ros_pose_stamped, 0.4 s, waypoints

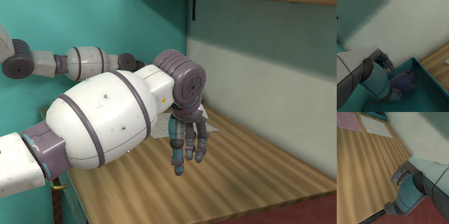R 603 -329 146, -1 0 -100, 67 74 -1, 62, tips 21 17 153, 30 99 154, 6 99 154. L 870 596 65, 51 11 -85, -86 -4 -52, 54, tips 21 -21 153, 30 -95 154, 6 -96 154. Base. Camera 288 -1158 543, 30 91 -30, 95 -31 1
right_pose: {position: {x: 0.6035, y: -0.3288, z: 0.1458}, orientation: {x: -0.361, y: -0.932, z: 0.002, w: 0.005}}
right_gripper: {position: 0.0615}
right_thumb: {thumb_x: 0.0213, thumb_y: 0.0172, thumb_z: 0.1530}
right_index: {index_x: 0.0298, index_y: 0.0990, index_z: 0.1543}
right_middle: {middle_x: 0.0057, middle_y: 0.0993, middle_z: 0.1543}
left_pose: {position: {x: 0.8698, y: 0.5956, z: 0.0653}, orientation: {x: -0.703, y: 0.657, z: -0.154, w: 0.224}}
left_gripper: {position: 0.0541}
left_thumb: {thumb_x: 0.0214, thumb_y: -0.0210, thumb_z: 0.1533}
left_index: {index_x: 0.0298, index_y: -0.0954, index_z: 0.1543}
left_middle: {middle_x: 0.0057, middle_y: -0.0955, middle_z: 0.1542}
base: {forward: 0.0000, left: 0.0000, turn_left: 0.000}

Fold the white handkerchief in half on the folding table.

right_pose: {position: {x: 0.6544, y: -0.1822, z: 0.1356}, orientation: {x: -0.455, y: -0.891, z: 0.003, w: 0.001}}
right_gripper: {position: 0.0617}
right_thumb: {thumb_x: 0.0214, thumb_y: 0.0173, thumb_z: 0.1530}
right_index: {index_x: 0.0297, index_y: 0.0989, index_z: 0.1543}
right_middle: {middle_x: 0.0057, middle_y: 0.0991, middle_z: 0.1542}
left_pose: {position: {x: 0.8575, y: 0.5645, z: 0.1213}, orientation: {x: -0.704, y: 0.673, z: -0.063, w: 0.216}}
left_gripper: {position: 0.0618}
left_thumb: {thumb_x: 0.0214, thumb_y: -0.0174, thumb_z: 0.1533}
left_index: {index_x: 0.0298, index_y: -0.0988, index_z: 0.1542}
left_middle: {middle_x: 0.0058, middle_y: -0.0987, middle_z: 0.1541}
base: {forward: 0.0001, left: 0.0002, turn_left: 0.000}
